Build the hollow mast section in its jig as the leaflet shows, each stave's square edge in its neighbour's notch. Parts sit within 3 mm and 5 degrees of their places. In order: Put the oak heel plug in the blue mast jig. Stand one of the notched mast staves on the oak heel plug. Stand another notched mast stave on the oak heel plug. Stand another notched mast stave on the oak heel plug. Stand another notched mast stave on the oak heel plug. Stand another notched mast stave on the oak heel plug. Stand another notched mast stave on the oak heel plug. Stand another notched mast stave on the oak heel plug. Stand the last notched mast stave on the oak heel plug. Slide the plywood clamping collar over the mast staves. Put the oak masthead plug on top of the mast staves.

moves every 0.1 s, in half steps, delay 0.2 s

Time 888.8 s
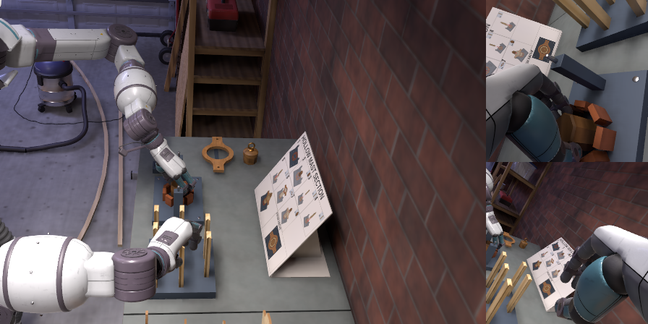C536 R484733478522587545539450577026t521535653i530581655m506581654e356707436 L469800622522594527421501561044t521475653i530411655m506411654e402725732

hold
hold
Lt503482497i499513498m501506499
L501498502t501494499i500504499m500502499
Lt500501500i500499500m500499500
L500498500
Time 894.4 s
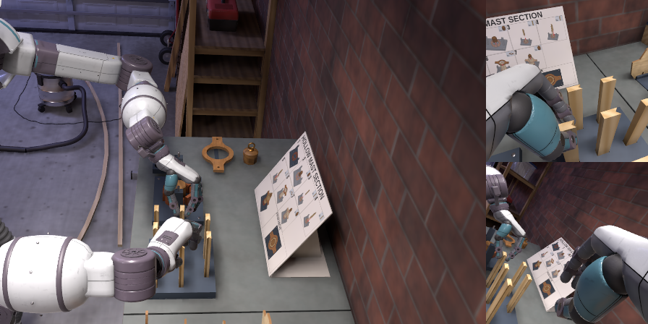C536 R484733478522587545539450577026t521535653i530581655m506581654e356707436 L479775563504591458400500491008t522458653i530430655m506429654e421735695

hold
L500478500
L500452500
L500418500e514454498
L498392501e518438496
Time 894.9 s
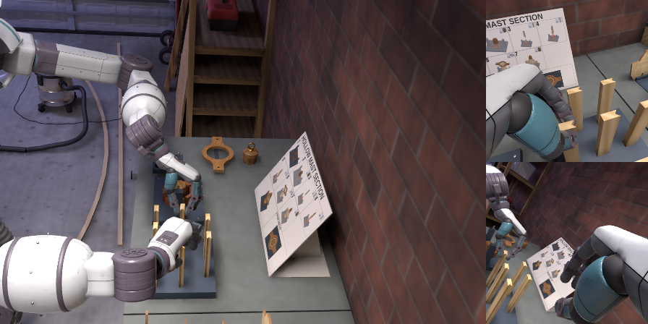C536 R484733478522587545539450577026t521535653i530581655m506581654e356707436 L479772563504590458400500491007t522457653i530430655m506429654e422735695

L498376501e517430494
L500374500e516432491
L501380508e511434496
L502392525e504440511
L505422559e487460544
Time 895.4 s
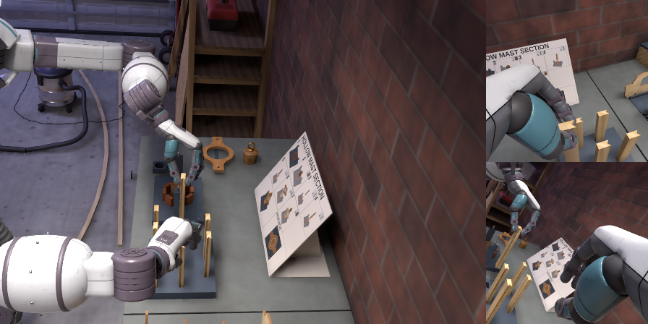C536 R484733478522587545539450577026t521535653i530581655m506581654e356707436 L479742563505590457400501490007t522457653i530430655m506429654e426720694

L505458595e470482575
L507484620e454498599
L506494628e445504604
L506502628e436506603
L507512624e431508598
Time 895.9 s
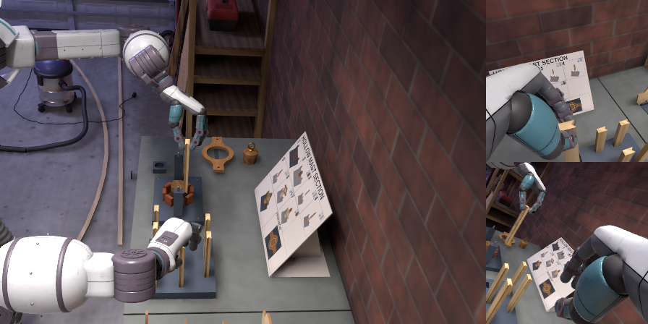C536 R484733478522587545539450577026t521535653i530581655m506581654e356707436 L480728585505591458400501490007t522457653i530430655m506429654e420711709

L507532618e428516590
L505558612t503478492m500508496e426526583
L505580595e430532569
L505586574e441532553
L502576544
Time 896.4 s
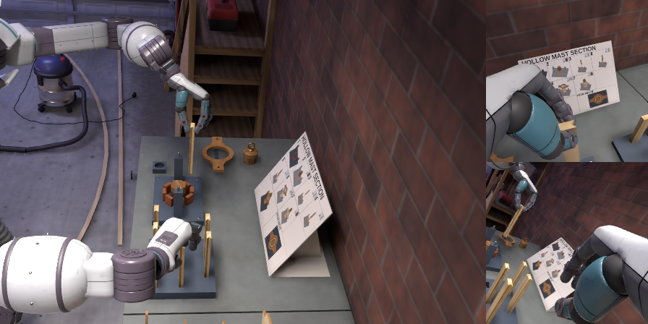C536 R484733478522587545539450577026t521535653i530581655m506581654e355707436 L481736617504591458400500490007t522457653i530430655m506429654e402715735

L501552516
L502522499
hold
hold
hold
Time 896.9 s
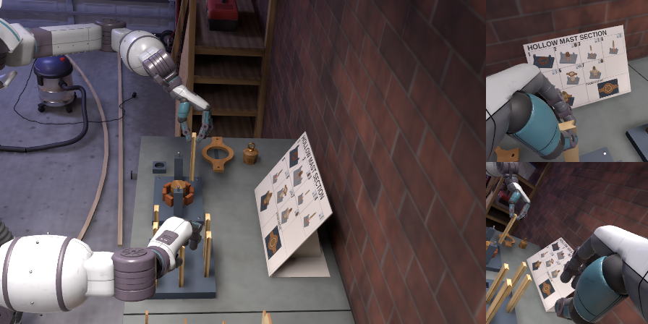C536 R484733478522587545539450577026t521535653i530581655m506581654e355707436 L482751625504591458400500491007t522457653i530430655m506429654e393722742

L496506501
L492512501500498500500
L486520502499498498500
L484526501499498498500
L486530502
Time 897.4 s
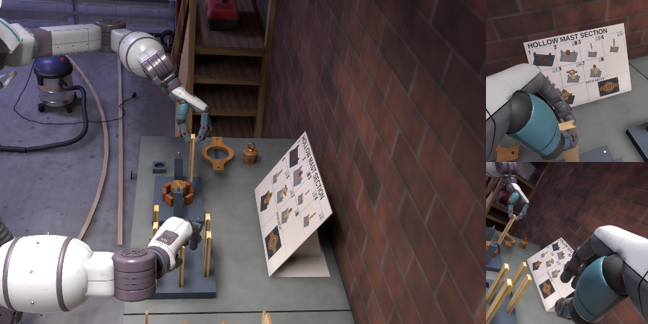C536 R484733478522587545539450577026t521535653i530581655m506581654e356707436 L480752625505591458401500490007t522457653i530430655m506429654e392722743

L492534502
L497534503
L498534501e492508502
L498534501e494508502
L500534500e496512501
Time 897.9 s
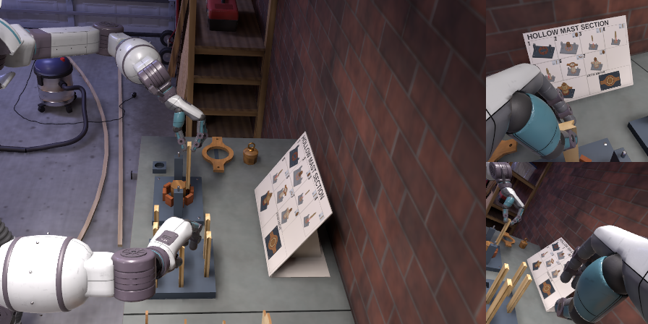C536 R484733478522587545539450577026t521535653i530581655m506581654e356707436 L478761626506590458401501489007t522457653i530430655m506429654e389726744

L500536500e496516499
L499530498e496514499
L500522500499498498500e496510499
L498518501
L500506500
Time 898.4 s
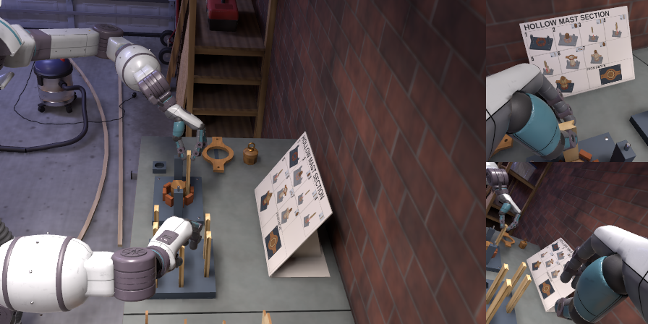C536 R484733478522587545539450577026t521535653i530581655m506581654e355707436 L478770625506590458401501489007t522457653i530430655m506429654e388729744

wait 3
Lt503484495i499512496m500505498
Lt501494499i500504499m500502500
Lt500501500i500499500m500499500
hold
Li500499500
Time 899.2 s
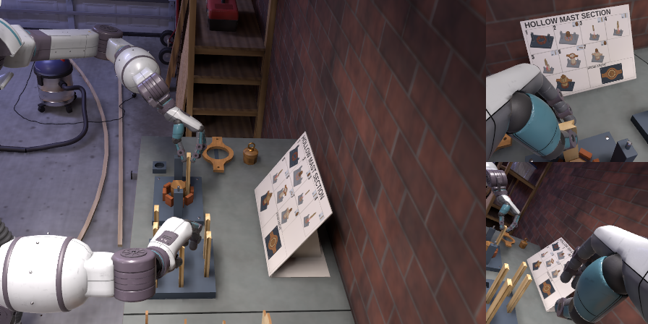C536 R484733478522587545539450577026t521535653i530581655m506581654e356707436 L478771625507590457401502488008t522458653i530430655m506429654e387730744

Lt500500499i500499500m500499500
Lt500502500i500497500m500497500
L500500500t500507500i500491499m500491500
Lt499508500i500491499
Lt499505500
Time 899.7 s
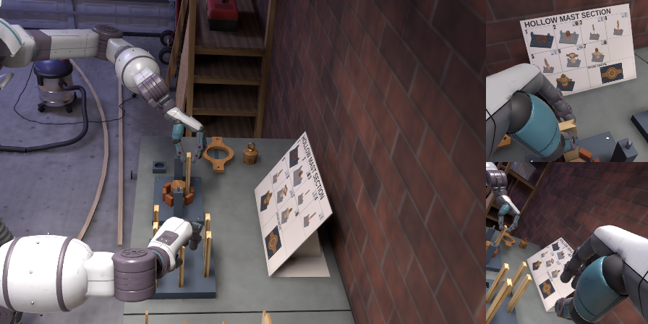C536 R484733478522587545539450577026t521535653i530581655m506581654e356707436 L478771625506590458401502488012t522460653i530427655m506427654e387730744

Lt499501500i499498500
hold
hold
hold
L500496500
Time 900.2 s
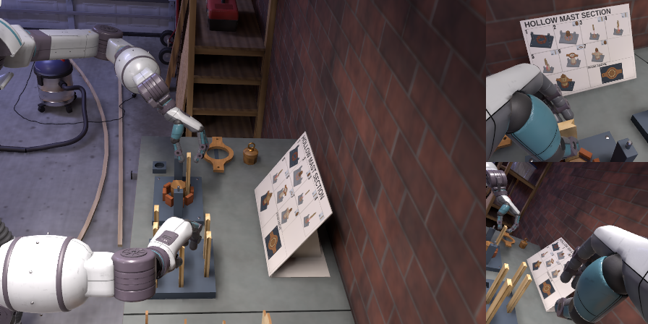C536 R484733478522587545539450577026t521535653i530581655m506581654e356707436 L478771626507590458401502488027t521466653i530419654m506419654e387730744

L500480500
L499456498
L499424496
L496404487e523458493
L488416456501502502500e541462476
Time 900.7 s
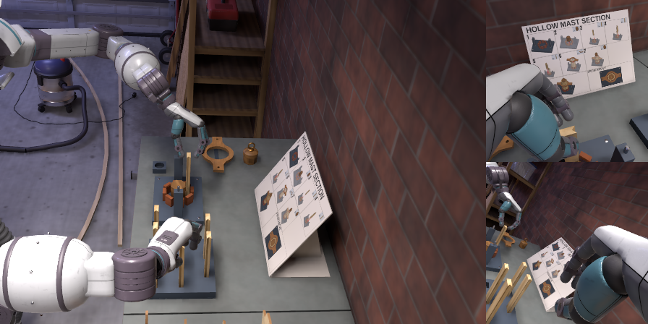C536 R484733478522587545539450577026t521535653i530581655m506581654e356707436 L478765625507590457401502488026t521466653i529419654m506418654e388729744

L480444425e556482452
L474474399503502501500e567500434
L469492386e572506422
L468502380503500501500e572510411
L468498380e570508404
